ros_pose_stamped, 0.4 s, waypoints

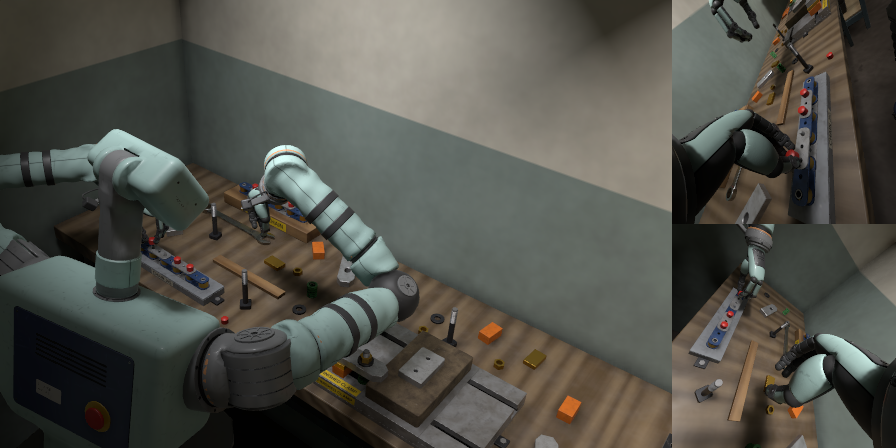R 473 -5 172, 0 0 -100, 58 82 1, 22, tips 13 22 104, 18 57 105, 3 57 105. L 442 258 73, 1 0 -100, -49 87 -1, 8, tips 13 -28 105, 18 -49 106, 3 -48 106. Base. Camera -497 -643 942, 75 37 -55, 46 -89 4
right_pose: {position: {x: 0.4727, y: -0.0053, z: 0.1718}, orientation: {x: 0.303, y: 0.953, z: 0.002, w: 0.001}}
right_gripper: {position: 0.0218}
right_thumb: {thumb_x: 0.0131, thumb_y: 0.0224, thumb_z: 0.1042}
right_index: {index_x: 0.0179, index_y: 0.0569, index_z: 0.1055}
right_middle: {middle_x: 0.0034, middle_y: 0.0566, middle_z: 0.1054}
left_pose: {position: {x: 0.4421, y: 0.2578, z: 0.0726}, orientation: {x: -0.251, y: 0.968, z: -0.003, w: 0.004}}
left_gripper: {position: 0.0079}
left_thumb: {thumb_x: 0.0130, thumb_y: -0.0283, thumb_z: 0.1047}
left_index: {index_x: 0.0176, index_y: -0.0493, index_z: 0.1059}
left_middle: {middle_x: 0.0028, middle_y: -0.0483, middle_z: 0.1060}
base: {forward: 0.0000, left: 0.0000, turn_left: 0.000}

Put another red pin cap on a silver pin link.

right_pose: {position: {x: 0.4734, y: -0.0051, z: 0.1714}, orientation: {x: 0.303, y: 0.953, z: 0.002, w: 0.001}}
right_gripper: {position: 0.0221}
right_thumb: {thumb_x: 0.0131, thumb_y: 0.0220, thumb_z: 0.1049}
right_index: {index_x: 0.0179, index_y: 0.0566, index_z: 0.1054}
right_middle: {middle_x: 0.0034, middle_y: 0.0567, middle_z: 0.1054}
left_pose: {position: {x: 0.4413, y: 0.2583, z: 0.0679}, orientation: {x: -0.251, y: 0.968, z: -0.003, w: -0.001}}
left_gripper: {position: 0.0000}
left_thumb: {thumb_x: 0.0120, thumb_y: -0.0353, thumb_z: 0.1027}
left_index: {index_x: 0.0171, index_y: -0.0449, index_z: 0.1047}
left_middle: {middle_x: 0.0032, middle_y: -0.0450, middle_z: 0.1048}
base: {forward: -0.0001, left: 0.0000, turn_left: 0.000}
